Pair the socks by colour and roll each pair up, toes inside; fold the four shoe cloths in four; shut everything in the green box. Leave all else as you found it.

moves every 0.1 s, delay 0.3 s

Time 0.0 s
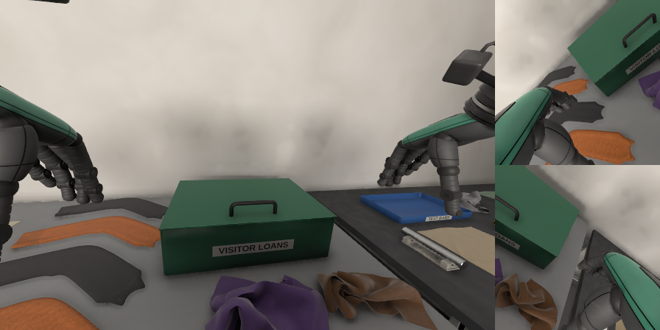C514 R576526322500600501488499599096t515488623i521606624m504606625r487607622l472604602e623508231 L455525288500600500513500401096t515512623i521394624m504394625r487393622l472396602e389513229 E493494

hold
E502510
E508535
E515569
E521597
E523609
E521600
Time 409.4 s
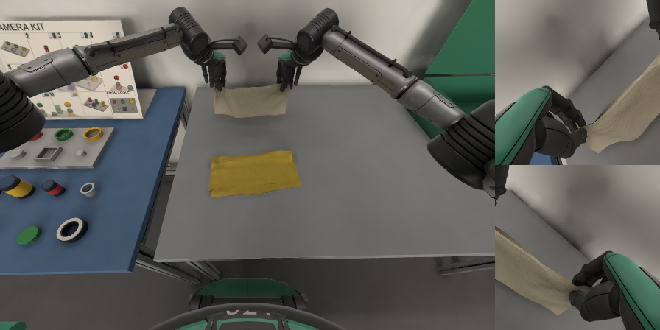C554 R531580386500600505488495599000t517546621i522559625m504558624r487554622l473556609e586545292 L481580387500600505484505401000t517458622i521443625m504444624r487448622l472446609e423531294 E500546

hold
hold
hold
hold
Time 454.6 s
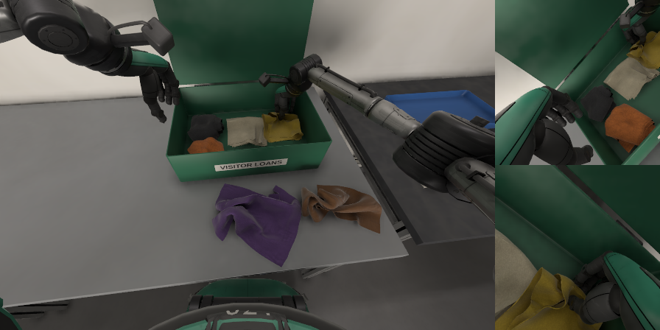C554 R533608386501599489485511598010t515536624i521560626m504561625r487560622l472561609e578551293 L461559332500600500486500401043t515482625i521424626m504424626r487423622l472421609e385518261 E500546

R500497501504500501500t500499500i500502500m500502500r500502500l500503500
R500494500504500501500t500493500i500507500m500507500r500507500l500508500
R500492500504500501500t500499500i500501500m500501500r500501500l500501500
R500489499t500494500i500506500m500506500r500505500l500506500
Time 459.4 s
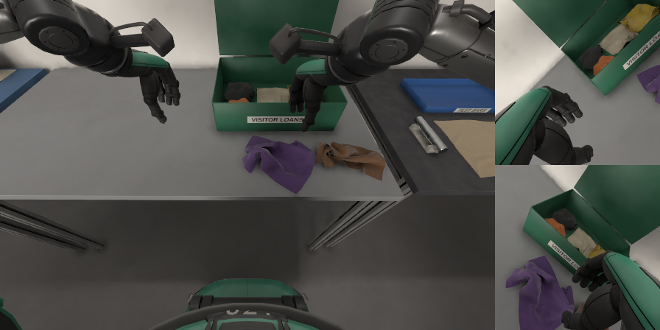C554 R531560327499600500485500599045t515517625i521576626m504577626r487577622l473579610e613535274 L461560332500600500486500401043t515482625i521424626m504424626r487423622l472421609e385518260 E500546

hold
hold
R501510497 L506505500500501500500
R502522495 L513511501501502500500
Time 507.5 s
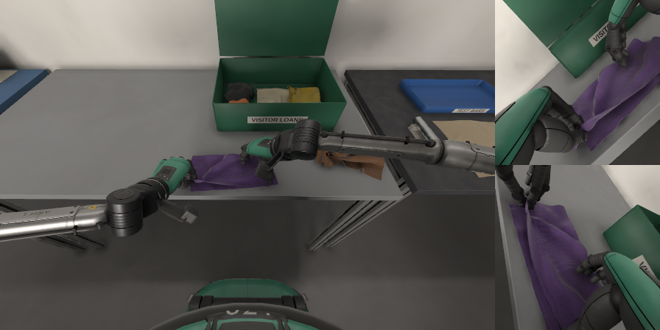C554 R510611329499600501429498571088t515495624i521596625m504601625r487593622l473593608e605546280 L464609319507594533482534408000t516459625i521448626m504451626r487453622l472451610e381542251 E500546

Rt500507500l500499501
Rt500503499m500498500r500497500l500498501
Rt500500499m500497500r500495500l500496501
Rt500499499
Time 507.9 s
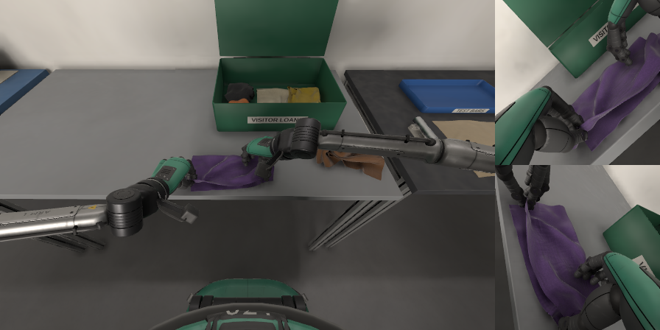C554 R510611329500600501429499571065t515509626i521586626m504592625r487590622l473591608e605546280 L464609319507594533482534408000t516459625i521448626m504451626r487453622l472451610e381542251 E500546

Ri500499499m500496500r500495500l500495500
Rr500496500
R500498499i500499500m500497500l500497500
R500491499i500499500m500497500r500497500l500498500
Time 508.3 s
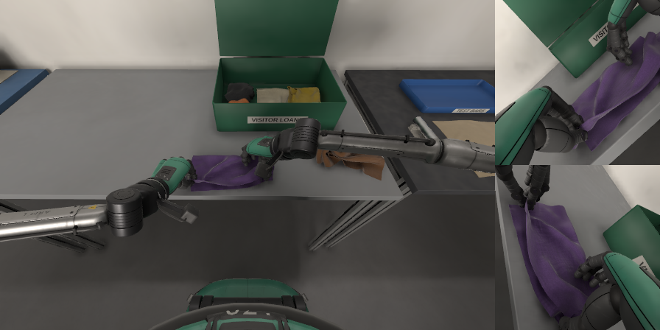C554 R510611329499600501429499571064t515509625i521585626m504590625r487585622l473586609e605546280 L464609319507594533482534408000t516459625i521448626m504451626r487453622l472451610e381542251 E500546

R502484500499501502500t500499500m500498500r500499500l500499500
R505482499498502503500i500501500r500502500l500502500
R509481498497503504500t500496500i500505500m500502500r500508500l499508499
R512478498497504504500t500499500i500502500m500499500r500505500l500506500
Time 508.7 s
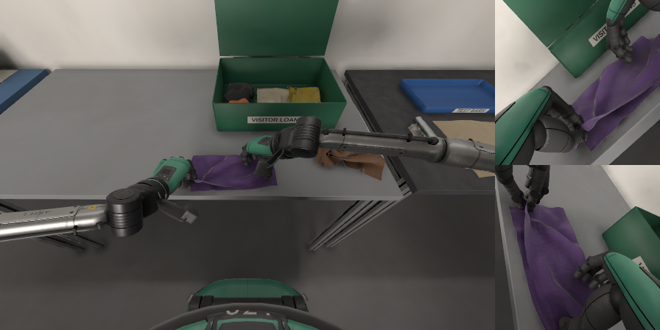C554 R510609328499600501429499571062t515509625i521584625m504587625r487581622l473583609e606545280 L464609319507594533482534408000t516459625i521448626m504451626r487453622l472451610e381542251 E500546

R515476497496505505500m500499500l500501500 L501494501
R518476496495506506500i500499500m500499500 L501485503498500500500
R522476495495506506500r500496500l500496500 L502478504497501501500
R525477495495506506500t500505500i500497500m500499500r500494500l500496500 L503473504496501501500e499487503
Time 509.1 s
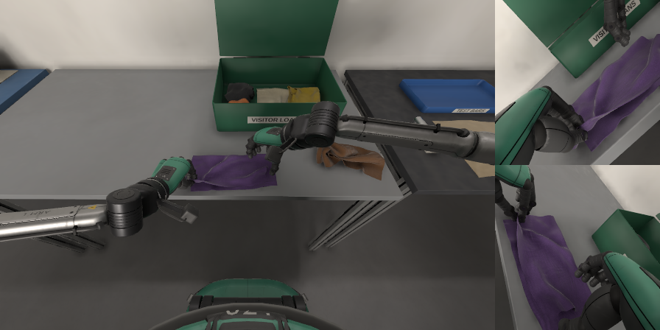C554 R515599327492600496434498575065t515507625i521587625m504586625r487587622l473590609e612541275 L464609319507594533482534408000t516459625i521448626m504451626r487453622l472451610e381542251 E500546

R526480494494506507500t500502500m500497500r500498500l500498500 L503469505495501501500
R526483494494506506500t500505500i500495500m500495500r500496500l500496500 L504466505495501502500
R526485494495506506500t500504500i500495500m500495500r500495500l500495500 L505464504494501502500
R525487494495505505500t500504500i500495500m500495500 L506462503494501501500
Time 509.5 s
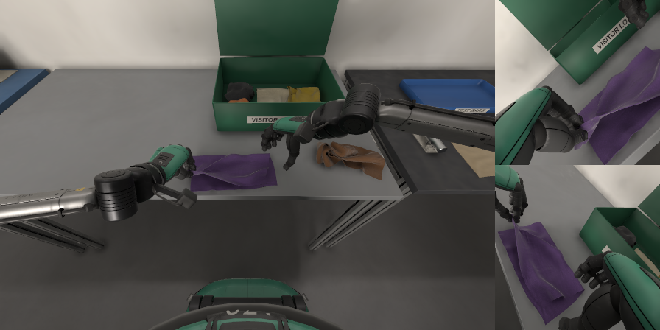C554 R525589325482598489442498581060t515510625i521584625m504585625r487582622l473584609e620537265 L465597320506596528480528406000t516459625i521448626m504451626r487453622l472451610e380537251 E500546

R523490495496504505500t500504500i500495500m500495500r500495500l499495500 L507460502494501501500
R520492495497504504500t500504500i500495500m500495500 L508459500494501502500
R514495497497503503500t500504500m500495500l500498500 L508459499493502502500e505482512
Rt500500499i500499500m499500500 L508459498493502502500e505480512
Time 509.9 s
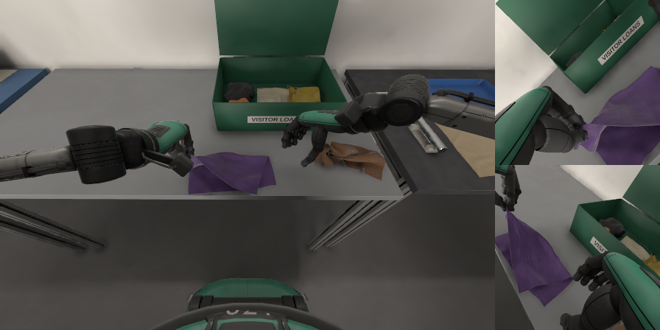C554 R535583322473595485448499585050t515514625i521578625m504579625r487577622l473579609e626534254 L467581321504598519478520405000t516459625i521448626m504451626r487453622l472451610e381531254 E500546

Rt500505499i500497500m500499500 L507460498493501501500
Rt500502500i500499500 L507462497493501501500
Rt500504500i500498500 L506462496494501501500
R500500499t500509499i500496499m500497499 L506463496495502502500
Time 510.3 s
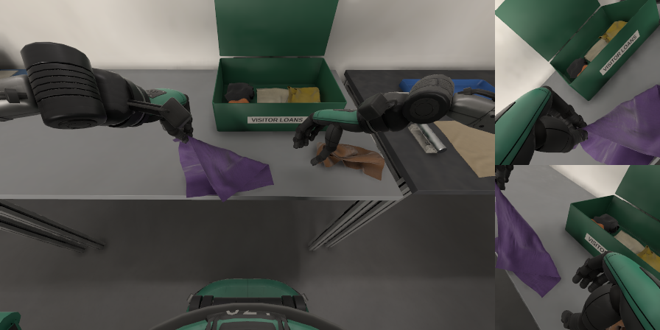C554 R538582321470594483450500587044t515517624i521575625m504576625r487575622l473577609e628533251 L470566320502599511475511404000t516459625i521448626m504451626r487453622l472451610e383526258 E500546

Rt500499500i500501500m500499500 L505466496495502502500
Rt500498500 L504469497495501501500
Rt500495501m500501501e500500500 L503473498495501501500e508485507
L502476498496501501500
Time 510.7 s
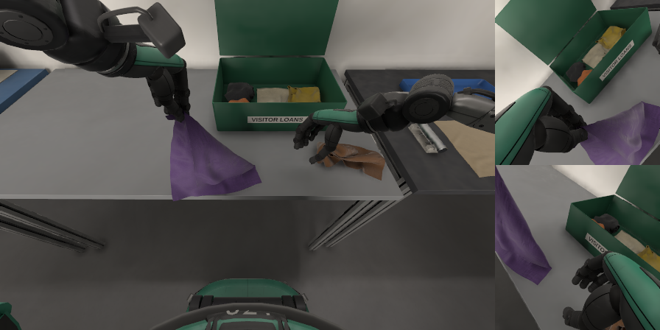C554 R538582321470594483450500587034t515524624i521571625m504574625r487575622l473577609e628533251 L473550318500600502472502404000t516459625i521448626m504451626r487453622l472451610e386519263 E500546

L501484498
L501493499499500500500
hold
hold
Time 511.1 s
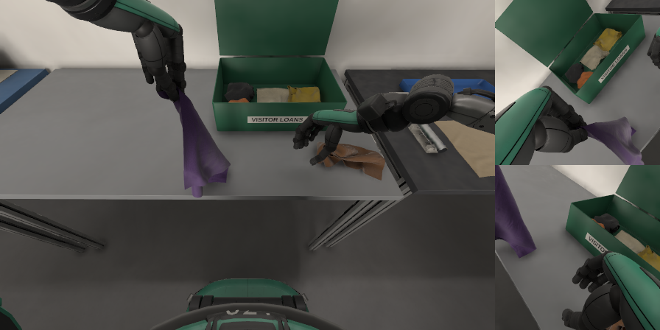C554 R538582321470594483450500587040t515519624i521574625m504574625r487575622l473577609e628533250 L474539316499600496471496404000t516459625i521448626m504451626r487453622l472451610e389513266 E500546

hold
hold
hold
hold
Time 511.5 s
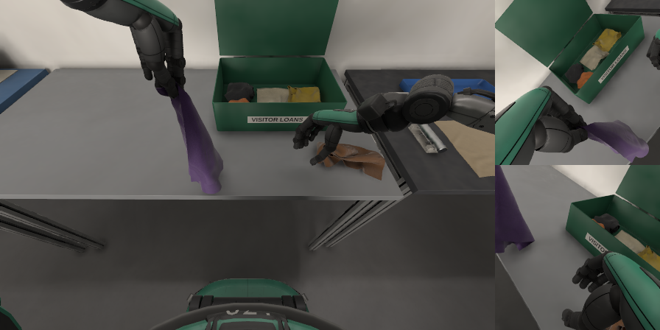C554 R538582321470594483450500587040t515519624i521574625m504574626r487575622l473577609e628533251 L474538316499600495471495404000t516459625i521448626m504451626r487453622l472451610e390513267 E500546

hold
hold
L500500499
hold
